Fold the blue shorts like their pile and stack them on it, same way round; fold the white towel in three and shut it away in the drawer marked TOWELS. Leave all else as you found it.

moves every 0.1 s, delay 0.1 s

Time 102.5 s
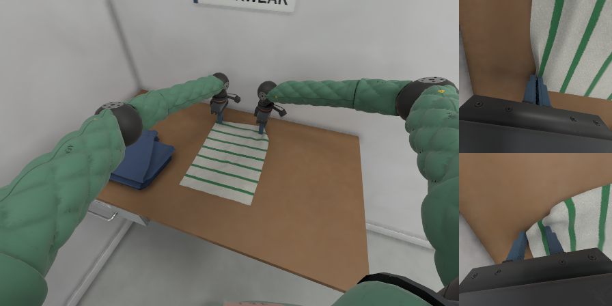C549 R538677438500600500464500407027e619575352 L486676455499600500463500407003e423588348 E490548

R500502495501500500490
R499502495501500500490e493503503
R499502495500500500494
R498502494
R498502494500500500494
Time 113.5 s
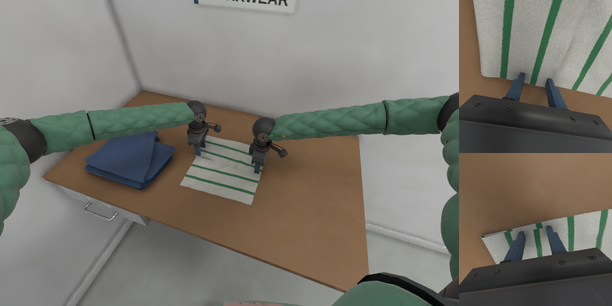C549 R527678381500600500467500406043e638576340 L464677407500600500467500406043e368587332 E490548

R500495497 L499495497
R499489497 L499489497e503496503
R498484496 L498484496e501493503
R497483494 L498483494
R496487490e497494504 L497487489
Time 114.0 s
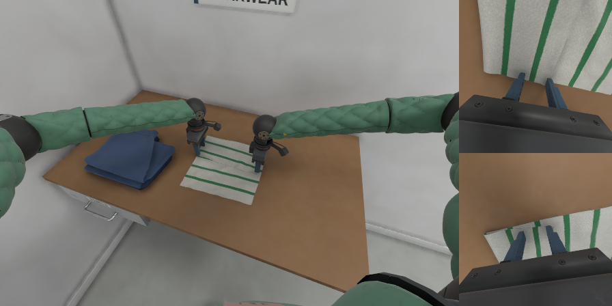C549 R527672379500600500467500406043e639574339 L464672405500600500467500406043e366583331 E490548

R494491486e494497505 L496492484
R490495479 L494495476
R488496473 L492495468
R486496467 L490496462
R485496464 L490496459
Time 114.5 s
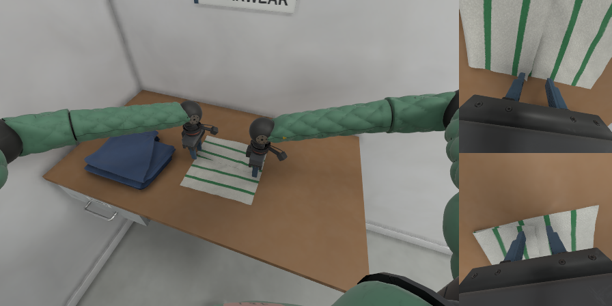C549 R522670370500600500467500406043e638573340 L461670394500600500467500406043e359582328 E490548

R485497463 L490497458e482500486
R486498465 L490498459e482499486
R487498469 L490498464
R489499472 L492499469
R491501477e490505506 L494501474
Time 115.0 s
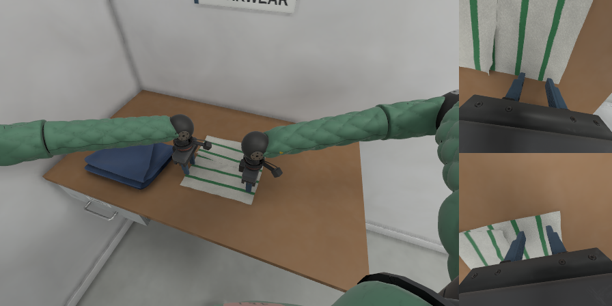C549 R515669352500600500467500406043e635578342 L456669373500600501467500406043e346582318 E490548

R492504480 L494504477
R494504484 L495505483
R496504487 L497504487
R497502493 L498502493
hold
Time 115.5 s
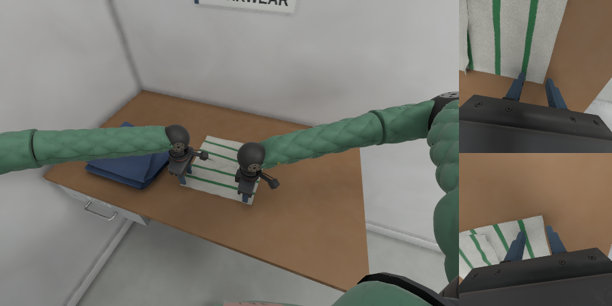C549 R512671344500600500467500406043e633580343 L454671365500600500467500406043e343583314 E490548

hold
hold
R500503499 L500503498
R500507499 L500507498
R500510499 L499510498
R500510500 L499510499
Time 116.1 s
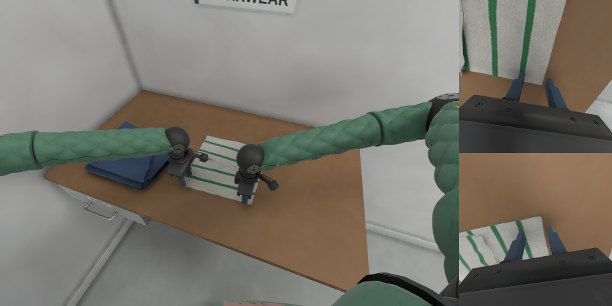C549 R512673344500600500467500406043e632581343 L454673365500600500467500406043e343584314 E490548

R500509500 L499509499
R500507499 L500507499
R500505499 L500504499
R500503499 L500502499
hold
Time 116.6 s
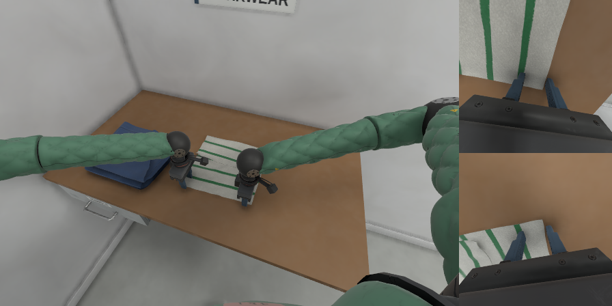C549 R512678345500600500467500406043e632584343 L453677365500600500467500406043e344587314 E490548

L500502499
hold
hold
R500502500499500500495 L500502500499500500493
R501502502499500500489 L501502501499500500490
R501502502 L501502502
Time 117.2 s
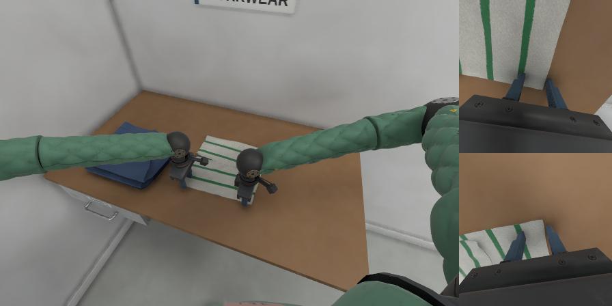C549 R512678346500600501467501406032e631584344 L454678366500600500467500406037e344587315 E490548

R501502502500500501492 L501502502499500500490
R501502502 L501502502499500500490
R501502502499500500495 L501502502500500500497
R501502503 L501502503
R501502503500500500494 L501502502499500500493
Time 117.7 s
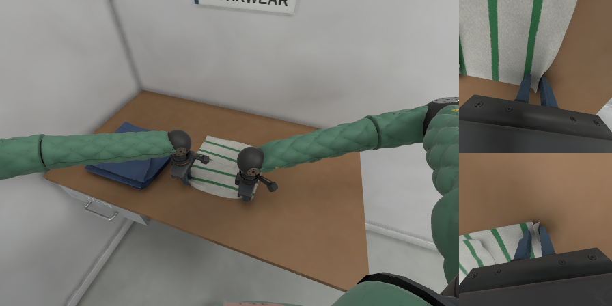C549 R513678347500600500467500406018e632583344 L454678367500600501467501406019e345587316 E490548

R502502503 L501502502e506501505
R502502502500500500497 L501502502500500500497e505501504
R501502502 L501502503e505501504
R501502502499500500495 L501502502500500500495
R501502503 L501502502
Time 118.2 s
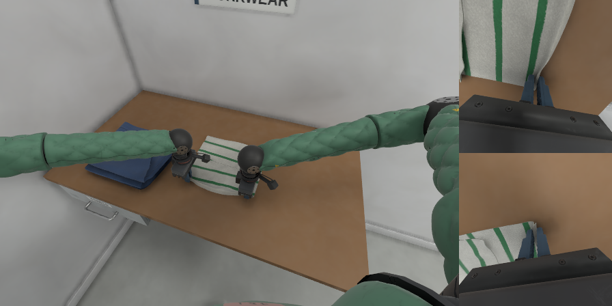C549 R513678349500600500467501406003e632583343 L455678369500600500467500406003e346586317 E490548

R501502503 L501502502
L500502502
hold
hold
hold
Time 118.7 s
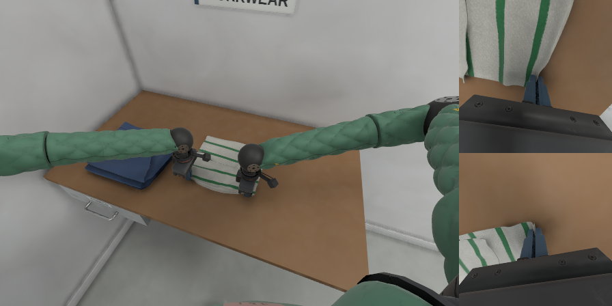C549 R513678350500600500467500406003e632583343 L455678370500600500467500406003e347586317 E490548

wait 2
R500497500 L499497499
R500492501e499494503 L499492500
R500486501 L500486502
R500481502 L501481502
R501479503 L501479503
R501478506 L502478505
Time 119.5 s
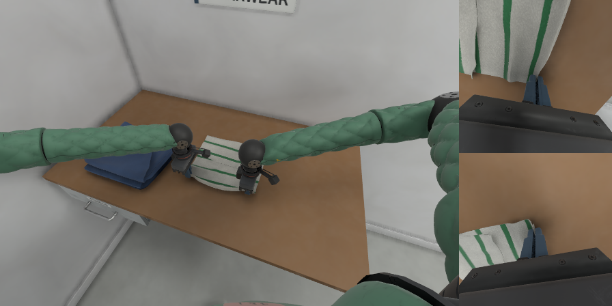C549 R514672350500600500467500406003e634578343 L455672370500600500467500406003e346583317 E490548

R503478509 L503478509
R504477513 L504477514499500500500
R505478516498500501500 L505478517497500501500e512488514
R506479519495500502500 L507479520495500502500
R508480523492500503500 L509480524493500503500
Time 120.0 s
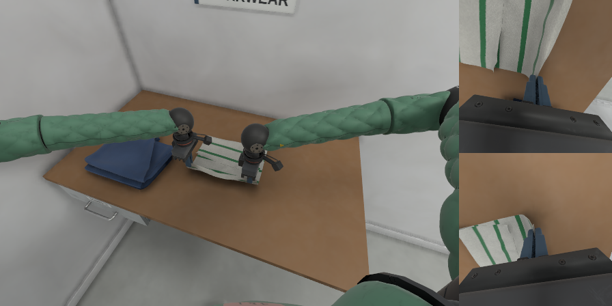C549 R516661358499600498467498406003e638572341 L458661378499600497467497406003e351577323 E490548

R509483525491500504500e504491498 L509484526491500503500
R509486528490500504500e502491500 L510486529490500503500
R509491528490500503500 L510490529490500504500
R510495530490500503500 L510494530490500504500
R510499530490500504500 L510499530490500504500
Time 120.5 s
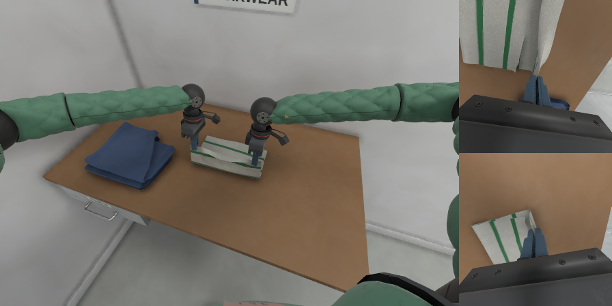C549 R521654372493598480468479408003e640568340 L463654393492598480468478408003e367574334 E490548

R509503529490500504500 L510503529491500504500
R509507527491500504500 L510507528491500504500
R508510524491500503500 L508510525491500504500e550509520
R507512521491500503500 L507513522492500503500e549510518
R505514518492500503500 L505514518492500503500
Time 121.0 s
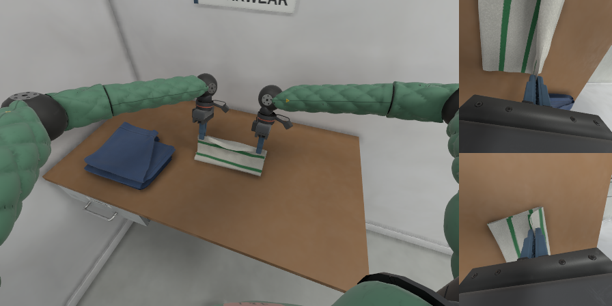C549 R526657385486593465470462413003e638571340 L468657406486592464470461413003e384577342 E490548

R504516514492500503500 L504516515492501503500
R503516511493500503500 L504516511493501503500
R502516509494500502500 L503516509494500503500
R502515506496500501500 L501515506
R500512504 L500514503
